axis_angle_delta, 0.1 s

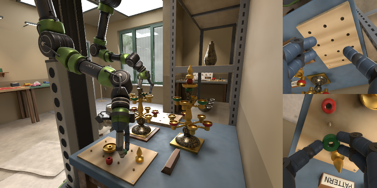R 473 -237 57, 1 0 -100, -50 87 0, 20, tips 0 -19 144, 12 18 146, -12 18 146. L 305 240 168, 18 -10 -98, 51 86 0, 40, tips 0 29 145, 12 -28 147, -12 -28 146. Base. Camera 748 -556 333, -51 84 -19, 86 51 -3

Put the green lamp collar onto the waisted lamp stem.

right position: -1.1 3.5 5.9; rotation: -0.01 0.08 1.00 4.8; gripper: 0.5; thumb: 0.0 0.7 -0.2; index: 0.0 -0.7 -0.2; middle: 0.0 -0.5 -0.2
left position: 0.0 0.0 0.0; gripper: 4.1; index: 0.0 0.0 0.0; middle: 0.0 0.0 0.0
base: 0.0 0.0 0.0
